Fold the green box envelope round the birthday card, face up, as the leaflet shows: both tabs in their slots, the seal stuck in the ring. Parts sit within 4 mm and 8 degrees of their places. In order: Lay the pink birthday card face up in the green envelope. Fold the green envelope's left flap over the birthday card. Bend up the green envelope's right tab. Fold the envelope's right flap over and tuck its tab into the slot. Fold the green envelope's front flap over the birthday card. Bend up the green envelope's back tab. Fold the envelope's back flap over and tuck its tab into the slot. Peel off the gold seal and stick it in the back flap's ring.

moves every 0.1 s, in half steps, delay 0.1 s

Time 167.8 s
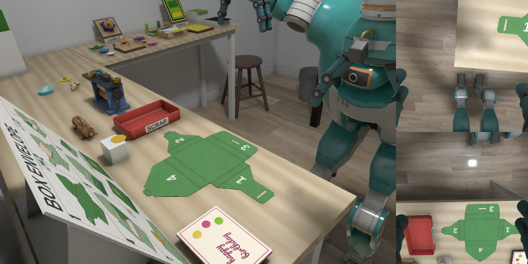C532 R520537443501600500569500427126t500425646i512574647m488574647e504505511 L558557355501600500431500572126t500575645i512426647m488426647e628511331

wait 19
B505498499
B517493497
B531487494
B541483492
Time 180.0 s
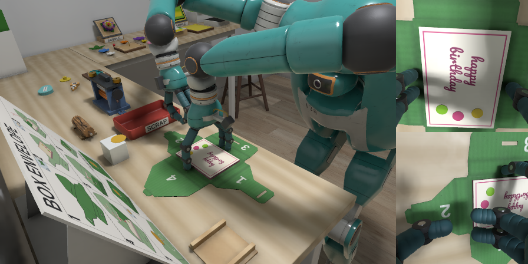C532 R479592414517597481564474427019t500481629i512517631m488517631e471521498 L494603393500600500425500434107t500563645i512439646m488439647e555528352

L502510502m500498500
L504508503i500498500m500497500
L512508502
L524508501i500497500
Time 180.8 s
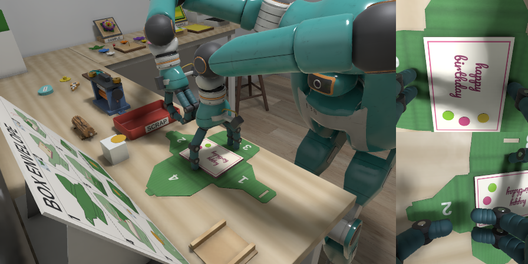C532 R479592414517597481564474427019t500481629i512517631m488517631e471521498 L501603393500600501425501434109t500564645i512437646m488438646e559526347

L538506499
L540506499t500498500
L530508500
L516508500
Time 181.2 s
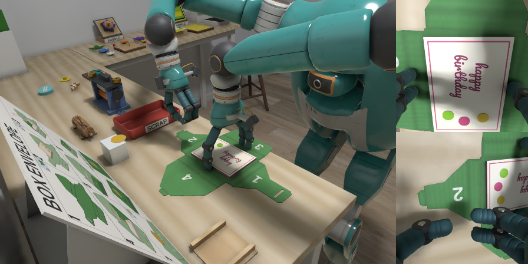C532 R479592414517597481564474427019t500481629i512517631m488517631e471521498 L508603393500600500425500434109t500564646i512437646m488438647e561524344

hold
hold
R507516505502500500500 Li500499500
R515534510502500502500
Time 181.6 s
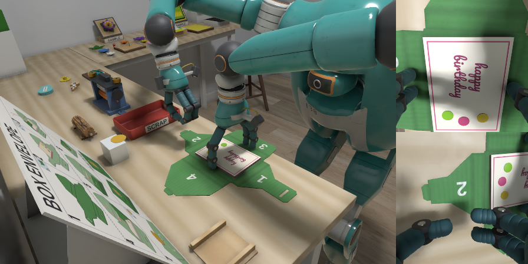C532 R479592414517597481564474427019t500481629i512517631m488517631e471521498 L509603393500600500425500434109t500563645i512437646m488438647e562524343

R520546513503500504500 Li500500501
R524550513503500504500
R522546513504500503500 L504506499
R517536510504500503500
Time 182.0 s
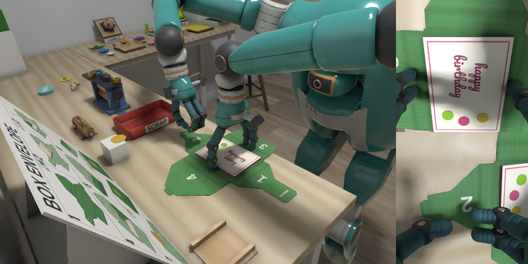C532 R483601417515597483564478427019t500481629i512517631m488517631e471524498 L509603393500600500425501434108t500563645i512437647m488438647e562524343

R509520505
hold
Li500501500
hold
hold
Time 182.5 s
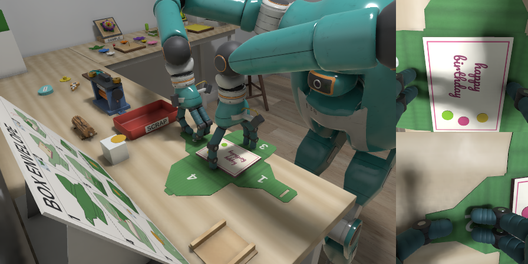C532 R486606418514598485565479426019t500481629i512517631m488517631e470525497 L509603393500600500425501434108t500563645i512437647m488438647e562524343

R498504498
R498508498 Li500501500
R500510498
Rt500500501
Li500501500
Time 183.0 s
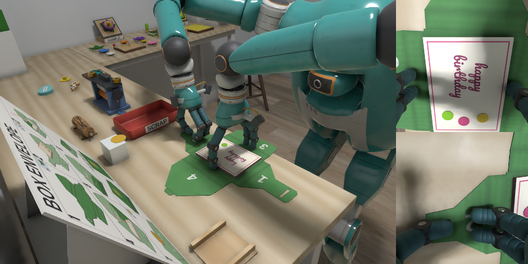C532 R485607418513598485564480426018t500482628i512517631m488517631e470525497 L509603393500600500425500434108t500563645i512437647m488438647e562524343

R500506500 Lt500499500
Rt500499502
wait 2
L497502496t500491500i500510500m500509500
R500504498t500498502 L491498491t500498501i500503501m500502501
L493498491t500497501i500503501m500503501
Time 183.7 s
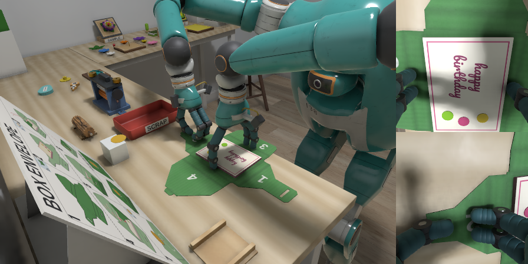C532 R485607418513598485565480426018t500482629i512517631m488517631e470525497 L509603393500600500425500434105t500561645i512439646m488439647e562524343

Rt500498503 L496498497t500498501i500502501m500501501
L494498497500504500500t500497500m500502500
R500506500 L490500497500506500500i500502500m500502500
L494502497500504500500t500498499i500503499m500502499
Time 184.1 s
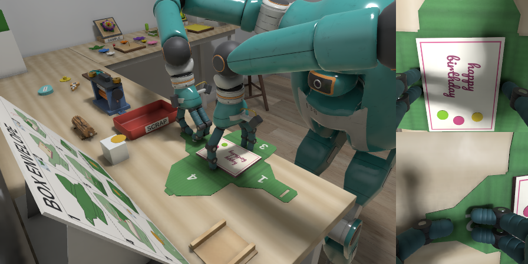C532 R485606418513598485565480426018t500482629i512517631m488517631e470525497 L508603391500600500424500435097t500557646i512443647m488442647e562524343

Lt500498499m500503499
Lt500498499i500504499m500503499
L498500500t500501500i500501500m500499500
L496500499500502500500t500498501i500503501m500501501
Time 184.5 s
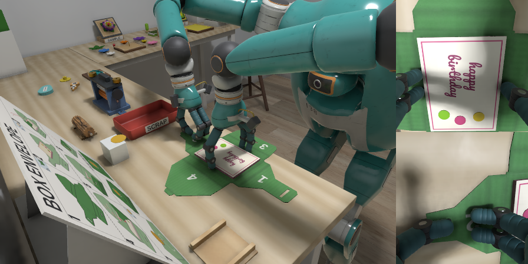C532 R485606418513598485565480426018t500482629i512517631m488517631e470525497 L507603391500600500423500436092t500556645i512446646m488446646e562524343

R502504498t500497502 Li500502501
Lt500496500i500504500m500503500
R500506500 Lt500497500i500504500
R500506500
hold
R494494497498500498500 Lt500499500i500502500
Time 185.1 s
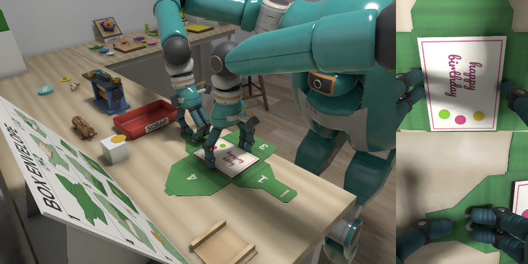C532 R485606418513598485565480426018t500482630i512517631m488517631e470525497 L507603391500600500422500437091t500555646i512446646m488447647e562524344

R487476492 Lt500501500i500499500m500499500
R481456487497500496500t500499500 Lt500502500i500498500m500498500
R478444485495500495500t500501499 Lt500503500i500497500m500496500
R478448487 Lt500504500i500496500m500495500
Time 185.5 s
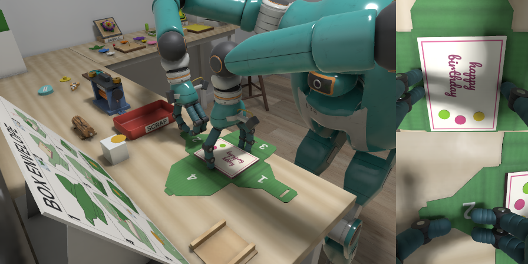C532 R483601416515597483564478427020t500480631i512517631m488517631e470524498 L507603391500600500422500437093t500556646i512445646m488446647e562524344

R481458489498500498500t500502499 Li500496500
R489474492498500498500
R497490496 Lt500501500
Lm500499500
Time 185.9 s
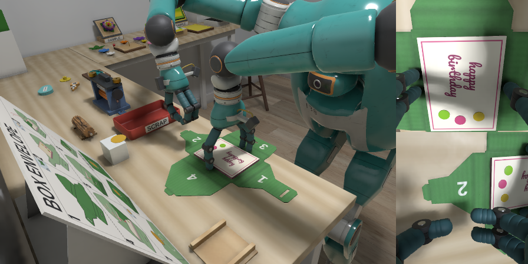C532 R479592414517597481564474427018t500481630i512517631m488517631e471522498 L507603391500600500422500437101t500560646i512441647m488442647e562524344

hold
Lt500501500i500499500m500498500
L500506500t500503500i500497500m500497500
L500512500
L502514500m500498500
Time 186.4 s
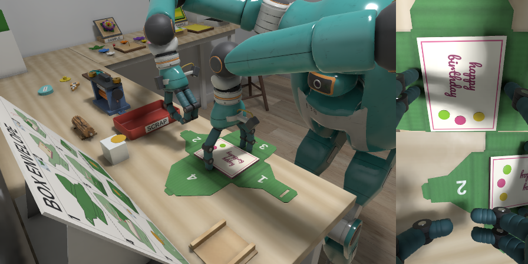C532 R479592414517597481564474427018t500482630i512517631m488517631e471522498 L507603391500600500422500437104t500561646i512440647m488440647e562525344

L502512500i500498500m500498500
L507510495
L511508489
R500500500 L517508482i500498500m500498499
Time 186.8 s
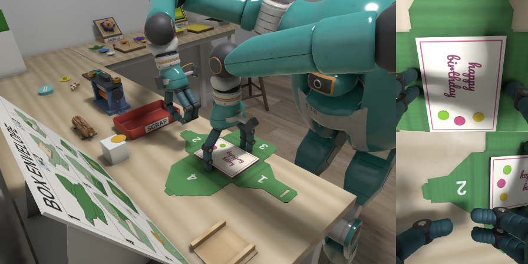C532 R479592414517597481564474427018t500482630i512517631m488517631e471522498 L507603391501600501422501437107t500563645i512439647m488439647e562525343

L519508480
L514506484
hold
Lm500501501
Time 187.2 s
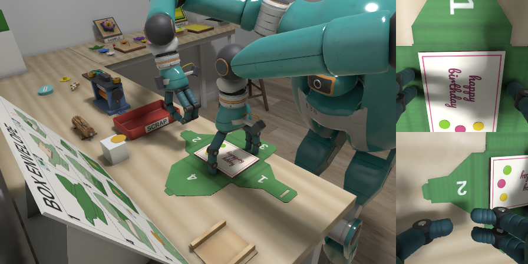C532 R479592414517597481564474427018t500482630i512517631m488517631e471522498 L510603388500600501422501437110t500564645i512436646m488437646e565524340

Lt500499500i500502501
hold
L507492493500508500500i500503501
L514474486500518502500t500498500m500502500
L522470475499534504500t500490500i500510500m500510500
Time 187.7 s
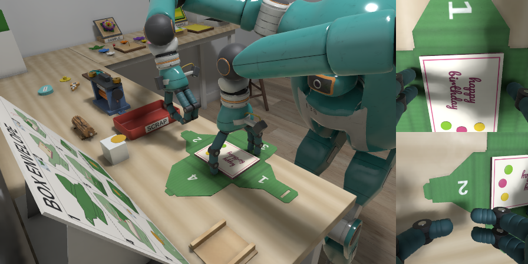C532 R479592414517597481564474427018t500482630i512517631m488517631e471523498 L511601386500600501418500442108t500563645i512438647m488438647e567523338

L531480464499550504500t500489501i500511500m500511500
R506504497 L536492458499558504500t500491500i500511500m500511500
R513508494504500503500t500499500i500501500m500501500 L536494458499560504500t500494500i500511500m500512499
R521512491505500505500 L538496459500562502500t500496500i500511496m500512495
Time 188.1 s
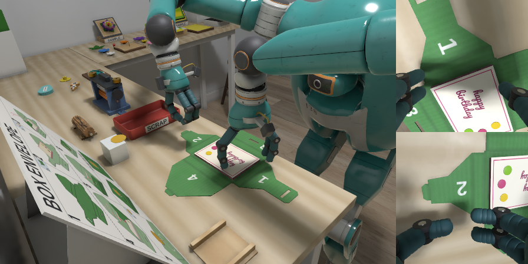C532 R481593413517597482564476427019t500482630i512517631m488517631e471523497 L518598378497600501402498480083t500552646i512451647m488451647e576523330

R526514487507500507500t500498500i500502500m500502500 L538498459498562502500t500495500i500511492m500512490
R532518486509500507500e495490461 L536502458497560504500t500493498i500513485m500513485e549500468
R534518484509500507500 L536504458499560504500t500492495i500511488m500511489
R537520483509500509500t500499500i500501500m500501500 L538506459499560504500t500491492i500510492m500510494
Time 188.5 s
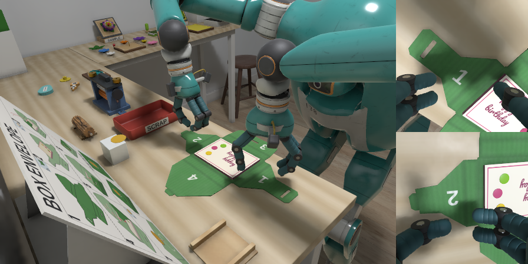C532 R486596411512598487565483426022t500480630i512519631m488519631e470522492 L526598370496600502402496520062t500546645i512466636m488467634e584523324

R534522484509500509500 L536508458500560502500t500490488i500510497m500510498
R528522488507500507500t500499500i500501500m500501500 L536512458500562502500t500489488i500510499m500512499
R519522492 L538514459500560502500t500491492i500506499m500506499
R511522495502500500500 L528524469500546502500t500493497i500505500m500505500
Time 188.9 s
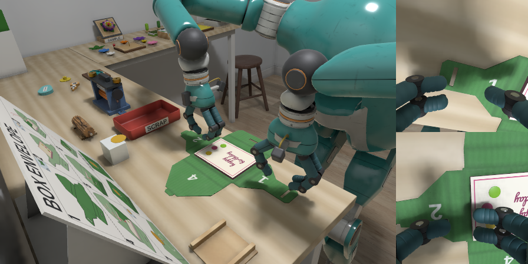C532 R493600408506600493566491425024t500479630i512520631m488520631e469521481 L534600361495600505421493562036t500532631i512477631m488479631e596526318

R504520499 L514538484500526502500t500494499i500505500
R498512500 L505534495500510502500t500495500i500504500e502508498
R498504500 L500516498t500493500e500500500
R500500500 L500502500
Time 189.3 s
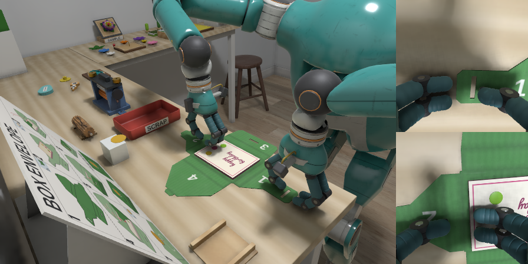C532 R493604408506600494566491425024t500479630i512520631m488520631e468523479 L537606358495600506434492574025t500525629i512482631m488482631e602529315

Lt500495500
Lt500500499i500501499m500502499
R500510500 Lt500498500i500501500m500501500
R502522500 L500500500t500499499m500502499
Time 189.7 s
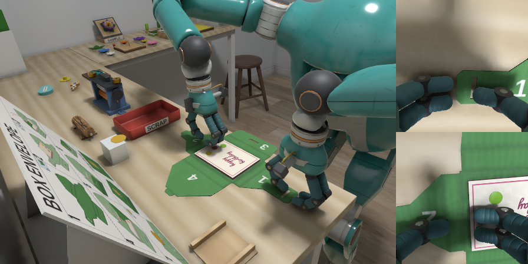C532 R494604407506600493566491425024t500479630i512520631m488520631e468523479 L537606358495600506433492574020t500520629i512483630m488483630e602529315

R502524500 Lt500499500i500500501m500499500
R500518500 Lt500499500i500499500m500499500
R497516504i500502501m500502501
R497514504i500502502
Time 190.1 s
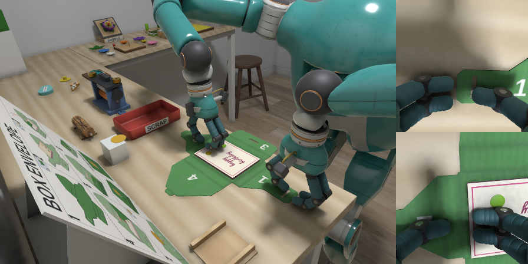C532 R494607407506600493566490425023t500479630i512519628m488519629e468525478 L537606358495600506433492574019t500519629i512483631m488483630e602529315

R497512504i500503503m500503503
Rt500499500
Ri500503504m500503504
hold
Ri500504505m500504504
Rm500504504 L498500500
Ri500504505 L496500501
Rm500504505 L496502501
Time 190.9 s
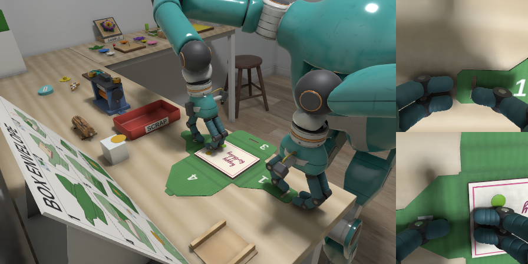C532 R494606407507599492566490425024t500478629i512520629m488520629e468525479 L537606358495600506433492574019t500519629i512483630m488483630e601529315

R500512502 L498506500
Ri500505505m500505505 L500508500
L500508500
R500512502 L498508500
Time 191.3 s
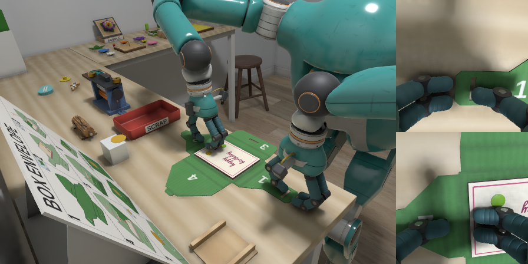C532 R494606407507599492566490425024t500478629i512520630m488520630e468525479 L537607358495600506433492574019t500519629i512483630m488483630e601530315

L498508500
R500512502i500506505m500506504 L498500500m500500501
Li500500501
hold
hold
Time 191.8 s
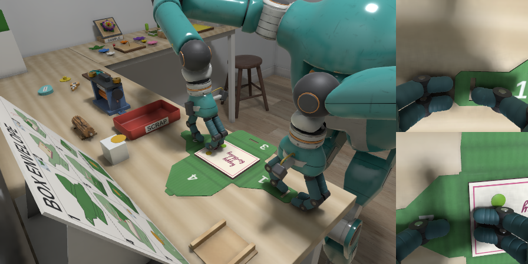C532 R494606407507599493566490425025t500478629i512520631m488520631e468525479 L536607358495600506433492574018t500519629i512483630m488483630e601530315

Ri500506504 L500502498
hold
Rm500506503 L498502502
L493502505
L491502507
Ri500506504m500506503 L493502505m500499501
L496498503504500503500
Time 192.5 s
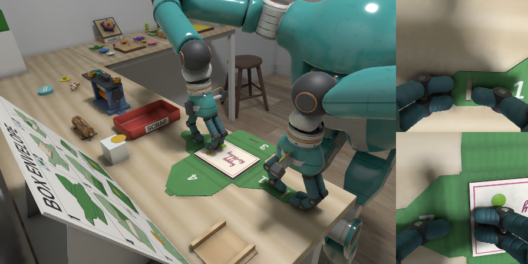C532 R494606407507599493566490425025t500478629i512520631m488520631e468525479 L536607359495600505433493574019t500519629i512483631m488483630e600530316

Ri500507504 L498494502509500507500
L498490500515500512500m500501500
L498486500518500517500i500502499
R500510500 L500482500520500519500i500503499m500502499
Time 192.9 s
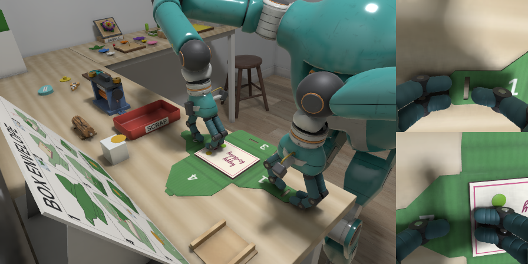C532 R494606408507599493566490425025t500478629i512520631m488521631e468525479 L535606359490599511434485573020t500519629i512481632m488481632e604531314

L498478500520500519500m500503499
R500512500 L498474500520500519500
L496472503516502516500i500504498m500504498
L493470505513502512500
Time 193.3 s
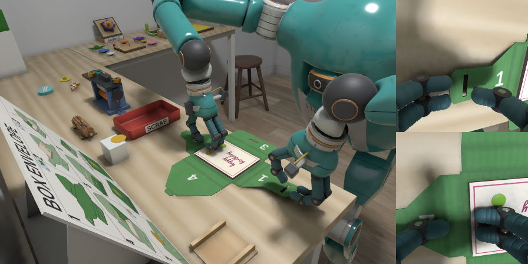C532 R494606407507600493566490425026t500478629i512521631m488522631e468525479 L535601359477594525437466570020t500519629i512481631m488481631e615532312

R500512502m500503502 L491470509511500508500
L488470513507500505500
Ri500503503m500502502 L484468516m500502500
Rm500501502 L488476513t500504500i500497500m500497500
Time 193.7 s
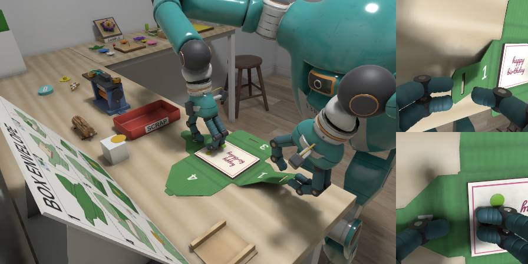C532 R494606407507599492566490425028t500478629i512523631m488523631e468525479 L534594361471590533440456567018t500519629i512483630m488483630e619531312

Ri500502503 L498490502i500496500m500496501
Rm500500502 L510522487495500495500i500495500m500495501e502498500
L520566474486500486500i500497501m500497501e488504500
Ri500501502m500499501 L517578478484500484500e478514499
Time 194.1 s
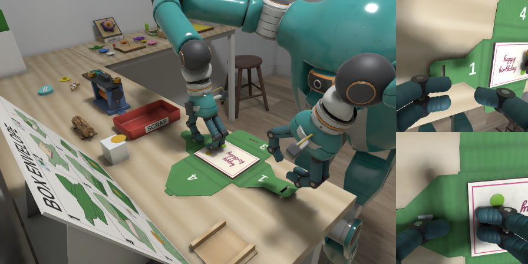C532 R494606407507599492566490425028t500478629i512523631m488523631e468525479 L534595361473591530439459568025t500522629i512480630m488480630e617531312

L505554493489500490500
Ri500501502m500499501 L500528502495500495500
Ri500500502m500498501
L498502500
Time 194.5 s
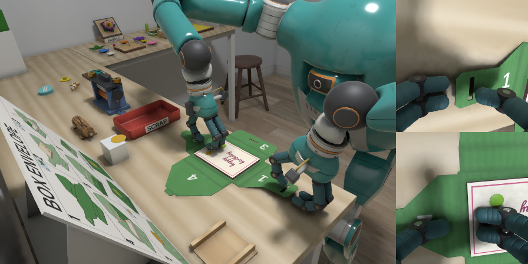C532 R494606407507599492566490425027t500478629i512522631m488523631e468525479 L536605359479595524437468571026t500523629i512479631m488479631e614533312

Ri500500502
Ri500500502m500498501
Ri500500502
Rm500498500
Ri500499502m500498500
L498500500
Rm500498500
hold
R497514506
L498502502
Ri500498502 L491500507500500502500
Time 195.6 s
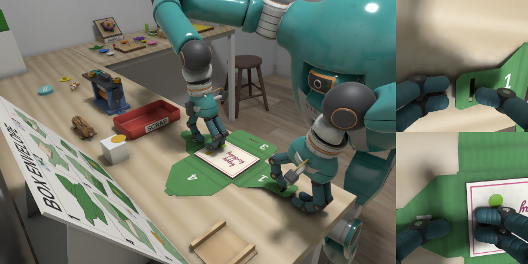C532 R494606407507599492566490425025t500478629i512521631m488520630e468525479 L536605359479595524437469571026t500523629i512479631m488479631e613533312

L484498514502500502500
Rm500500501 L481496518505500505500
L481494518509500509500
L479484523513500510500
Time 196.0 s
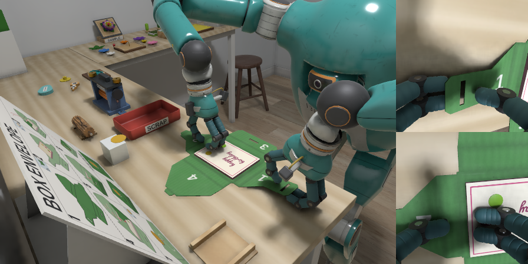C532 R494606407507599492566490425025t500478629i512521631m488520630e468525479 L533605361477594525438466570026t500523629i512479631m488479631e611533312

Rm500501501 L474472529513500510500t500494500i500504500m500504500
L474466529507500507500i500505500m500505500
L476462525502500502500i500505500m500505500
L474464527489500490500t500497500i500505500m500505500
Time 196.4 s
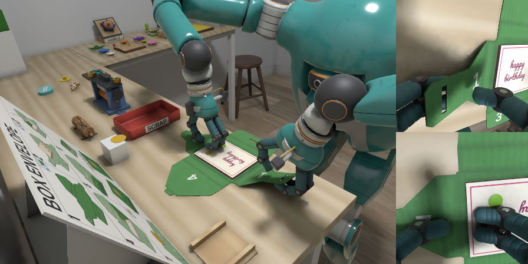C532 R494606407507599492565490425025t500478629i512521631m488520630e468525479 L528599367471590532440457567020t500518629i512481631m488481631e610534312

Ri500498502 L470468530479500479500i500505500m500505500e415456531
Rm500502501 L464476540473500474500t500498501
L460486543471500474500t500497500i500503500
R497512506m500502501 L462500541471500474500t500499498i500502498m500502498
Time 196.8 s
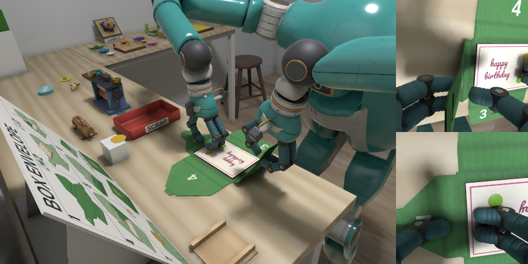C532 R494606407507599493565490425025t500478629i512521630m488520630e468525479 L521592375485597517435477573011t500515630i512487631m488487631e587524322

L467512534471500476500t500496496i500504497m500504497
L476514525475500478500t500495496i500506497m500506497
L484510516482500483500i500504498m500504498
L493506509491500493500t500496499i500504499m500504499
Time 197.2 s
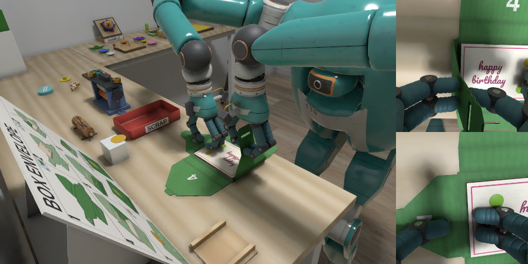C532 R494606407507599493565490425025t500478629i512520630m488520630e468525479 L516593381501600499434501575004t500512626i512490628m488490628e572522333

L497504504496500497500t500503504i500496503m500496503
Lt500504505i500495504m500495504
Ri500500502
Rm500502502 Lt500501501i500498501m500498501
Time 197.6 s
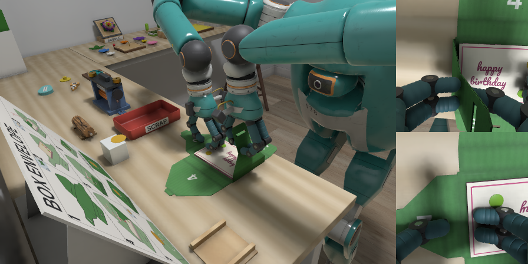C532 R494606407507599493565490425025t500478629i512520630m488520630e468525479 L515594382505600494434507575006t500512629i512489630m488489630e569522337

L498500500i500500499m500500499
Lt500496499i500504499m500504499
Ri500501503 Lt500494499i500506499m500506499
Li500505500m500505500
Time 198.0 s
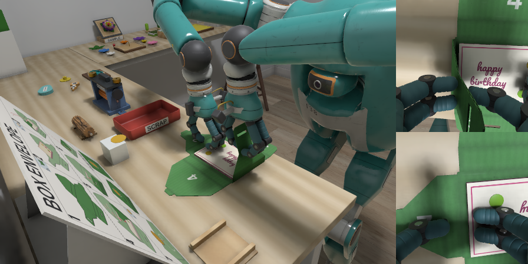C532 R494606407507599493565490425025t500478629i512520630m488520630e468525479 L515594382505600495434507575007t500513630i512488631m488488631e569522337

Lt500496500i500505500m500505500
Lt500500499i500501499m500501499
Lt500498497i500502498m500502498
Lt500495496i500504497m500504497
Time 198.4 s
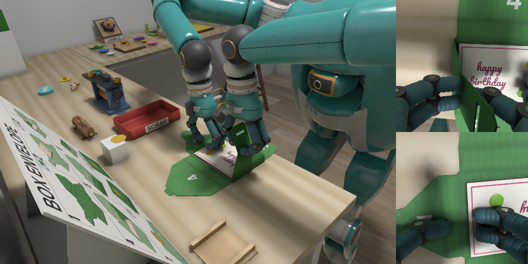C532 R494606407507599493565490425025t500478629i512520630m488520630e468525479 L515594382505600495434507575000t500509630i512492631m488492631e569522337

Rm500502502 Lt500495496
Lt500495497i500505498m500505498
Ri500502503 L500506498
L503512494
